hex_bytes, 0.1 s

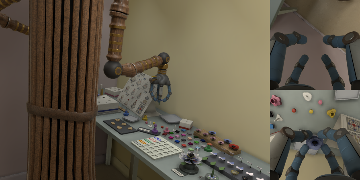R 220 539 1865, 1 100 -1, -2 1 100, 39, tips 0 -22 178, 22 0 178, 0 36 179, -37 0 179. L -658 507 2127, 0 100 0, 49 0 -87, 60, tips 0 40 179, 40 0 179, 0 -40 178, -39 0 179. Base. Camera 709, 3 25 97, 99 -10 0

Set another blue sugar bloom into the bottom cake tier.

91F88780D7FE80B7CEE04800800800800800800800800800800800800800800800800800800B0A800800800800800800800800800800800800800800800
